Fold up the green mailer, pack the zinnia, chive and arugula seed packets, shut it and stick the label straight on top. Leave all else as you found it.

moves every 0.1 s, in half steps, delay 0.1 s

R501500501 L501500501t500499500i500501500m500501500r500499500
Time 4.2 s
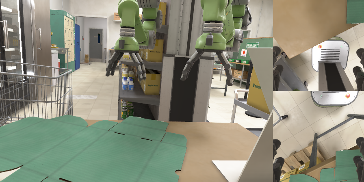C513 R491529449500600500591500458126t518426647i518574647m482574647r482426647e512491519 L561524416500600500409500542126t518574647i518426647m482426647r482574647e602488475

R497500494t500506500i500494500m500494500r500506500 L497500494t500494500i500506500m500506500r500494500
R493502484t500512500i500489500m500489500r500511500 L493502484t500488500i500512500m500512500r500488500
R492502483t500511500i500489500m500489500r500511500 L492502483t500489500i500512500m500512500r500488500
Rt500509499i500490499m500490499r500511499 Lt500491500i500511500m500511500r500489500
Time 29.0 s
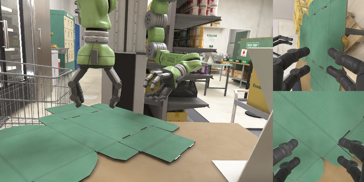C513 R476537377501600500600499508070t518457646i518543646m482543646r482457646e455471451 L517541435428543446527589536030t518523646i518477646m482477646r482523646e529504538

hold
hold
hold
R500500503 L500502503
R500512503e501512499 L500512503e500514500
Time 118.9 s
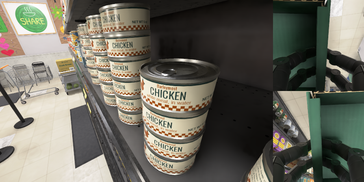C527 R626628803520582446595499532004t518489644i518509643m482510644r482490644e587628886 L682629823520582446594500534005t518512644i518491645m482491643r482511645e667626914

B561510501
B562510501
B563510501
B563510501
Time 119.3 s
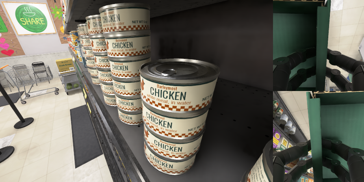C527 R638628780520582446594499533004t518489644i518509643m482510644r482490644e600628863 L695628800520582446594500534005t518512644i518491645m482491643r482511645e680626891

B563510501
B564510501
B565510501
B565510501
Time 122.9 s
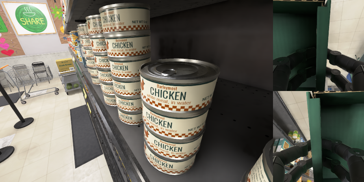C527 R728628625521582446594499534004t518489644i518509643m482510644r482490644e686628710 L784629646521582447593500536005t518512644i518491645m482491643r482511645e765626739

B502500500
B502500500
B504500500
B507501500
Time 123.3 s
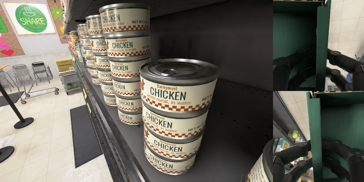C527 R728628625521582446594499534004t518489644i518509643m482510644r482490644e687628709 L784628646521582446593500536005t518512644i518491645m482491643r482511645e766626738

B511502500
B515503500
B518503500
B520503500
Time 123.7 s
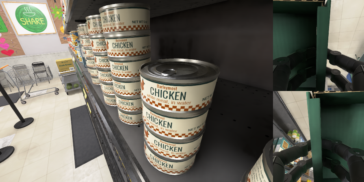C527 R730628621521582446594499534004t518489644i518509643m482510644r482490644e689628705 L786629642521582447593500536005t518512644i518491645m482491643r482511645e768626735

B523503500
B526504500
B528505499
B531505499
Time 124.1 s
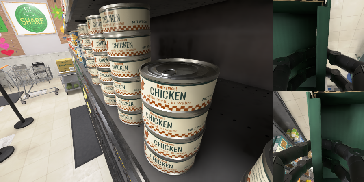C527 R736628611521582446594499534004t518489644i518509643m482510644r482490644e695628694 L791628632521582446593500536005t518512644i518491645m482491643r482511645e774626724

B534505500
B537506500
B539506500
B541506500
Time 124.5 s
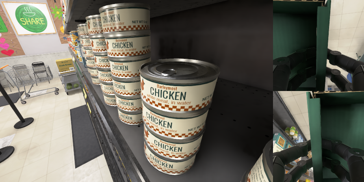C527 R743628598521582446594499534004t518489644i518509643m482510644r482490644e702628681 L799629619521582447593500536005t518512644i518491645m482491643r482511645e781626711

B544507500
B546508499
B548508499
B550508500
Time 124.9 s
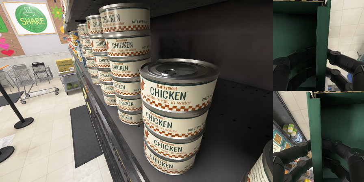C527 R752628582521582446594499534004t518489644i518509643m482510644r482490644e712628665 L808628603521582446593500535005t518512644i518491645m482491643r482511645e791626694

B552508500
B554508500
B556508499
B557509499
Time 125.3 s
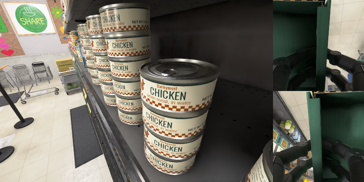C527 R761628565521582446594499534004t518489644i518509643m482510644r482490644e720628650 L817629586521582447593500535005t518512644i518491645m482491643r482511645e799626679

B558509499
B559509500
B561510500
B562510500
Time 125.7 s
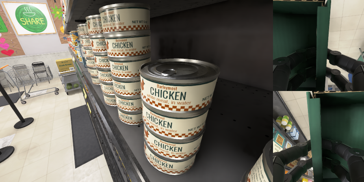C527 R773628544521582446594499534004t518489644i518509643m482510644r482490644e732628629 L829629565520582447594500535005t518512644i518491645m482491643r482511645e811626658

B563510499
B563510499
B564510499
B564510500
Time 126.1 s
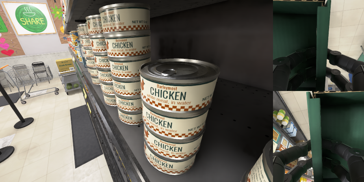C527 R786628521521582446594499534004t518489644i518509643m482510644r482490644e745628606 L842629541520582446594500535005t518512644i518491645m482491643r482511645e824626635

B564510500
B564510500
B565510499
B564510499
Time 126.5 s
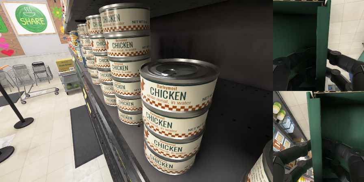C527 R799628497520582446594499534004t518489644i518509643m482510644r482490644e758628582 L855629518520582446594500535005t518512644i518491645m482491643r482511645e837626611

B564510499
B563510500
B563510500
B562510500
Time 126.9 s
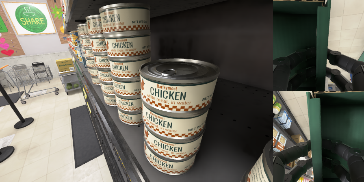C527 R814628470520582446594499534004t518489644i518509643m482510644r482490644e775628552 L870629491520582446594500535005t518512644i518491645m482491643r482511645e854626581

B561510499
B560509499
B558509500
B557509500
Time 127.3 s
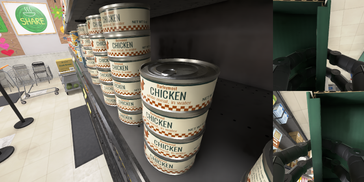C527 R825628451520582446594499533004t518489644i518509643m482510644r482490644e784628536 L881629471520582446594500535005t518512644i518491645m482491643r482511645e863626564

B556509500
B555508499
B553508500
B550508500
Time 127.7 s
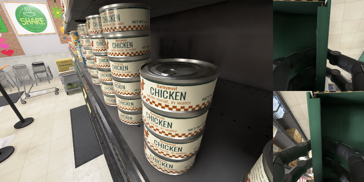C527 R837628427520582446594499533004t518489644i518509643m482510644r482490644e798628510 L894629448520582446594500535005t518512644i518491645m482491643r482511645e877626538

B548508500
B547508499
B545507499
B542507500
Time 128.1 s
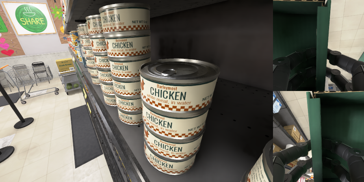C527 R847628409520582446594499533004t518489644i518509643m482510644r482490644e808628493 L903628430520582446594500535005t518512644i518491645m482491643r482511645e887626521

B539506500
B537506500
B535505499
B532505500
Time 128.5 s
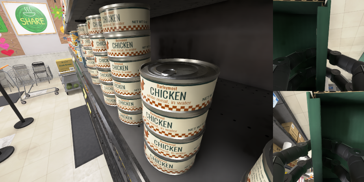C527 R855628395520582446594499533004t518489644i518509643m482510644r482490644e816628479 L911629415520582446594500535005t518512644i518491645m482491643r482511645e895626507

B529504500
B527504500
B524504499
B521504500
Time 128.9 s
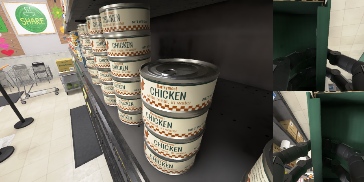C527 R860628385520582446594499533004t518489644i518509643m482510644r482490644e820628471 L917629406520582446594500534005t518512644i518491645m482491643r482511645e899626499

B518503500
B515502500
B512502500
B508501500
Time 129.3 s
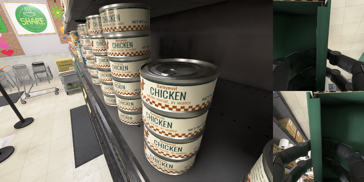C527 R865628378520582446594499533004t518489644i518509643m482510644r482490644e824628463 L921629398520582446594500534005t518512644i518491645m482491643r482511645e904626491

B506501500
hold
hold
hold
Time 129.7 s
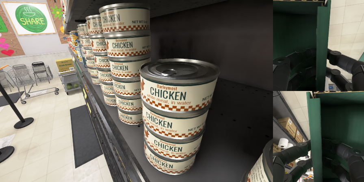C527 R866628376520582446594499533004t518489644i518509643m482510644r482490644e825628461 L922629396520582446594500534005t518512644i518491645m482491643r482511645e904626490

Rt501511495i499488495r499513495
hold
hold
Ri499487494m499485494
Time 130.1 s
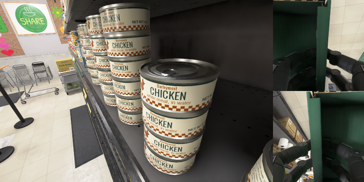C527 R865628376520582446594499533005t519489644i518510644m482510644r482490644e825628461 L922629396520582446594500534005t518512644i518491645m482491643r482511645e904626490

B502501500
Lt500494498 B506502500
B510503500
B513503500
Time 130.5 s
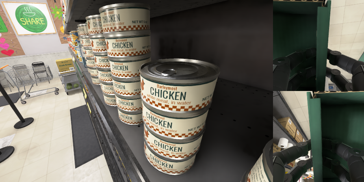C527 R866628376520582446594499533005t519489644i518510644m482510644r482490644e826628460 L922628396520582446594500534005t518512645i518491645m482491643r482511645e905626489

Lt500493497 B516504500
B519505500
B522506500
B525507500
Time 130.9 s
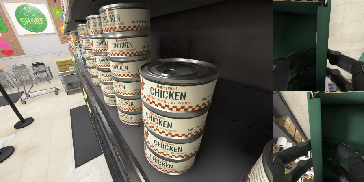C527 R870628370520582446594499533005t519489644i518510644m482510644r482490644e830628455 L926629390520582446594500534005t518512645i518491645m482491643r482511645e909626483

B529508500
B532509500
B535510500
B538511499
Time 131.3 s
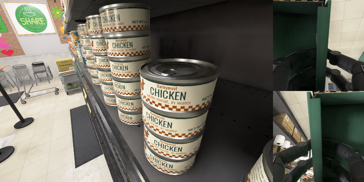C527 R878628359520582446594499533005t519489644i518510644m482510644r482490644e839628442 L934628379520582446594500534005t518512645i518491645m482491643r482511645e918626470

B540512499
B543512500
B545513500
B548514500
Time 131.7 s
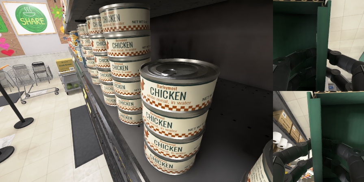C527 R887628346520582446594499533005t519489644i518510644m482510644r482490644e847628431 L943629366520582446594500534005t518512645i518491645m482491643r482511645e926626459

Li500509496 B550514500
B552514500
B554515499
B556516499
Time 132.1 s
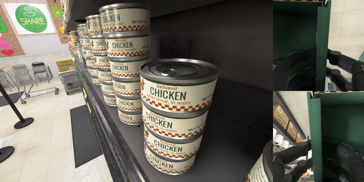C527 R901628326520582446594499533005t519489644i518510644m482510644r482490644e863628409 L957629346520582446594500534005t518512645i518491645m482491643r482511645e942626437

B558516500
B559517500
B560517500
B561518499
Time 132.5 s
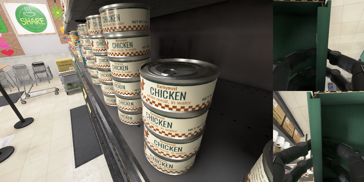C527 R916628306520582446594499533005t519489644i518510644m482510644r482490644e877628388 L972629326520582446594500534005t518512645i518491645m482491643r482511645e957626416

B562517500
B563518500
B564518500
B564518499
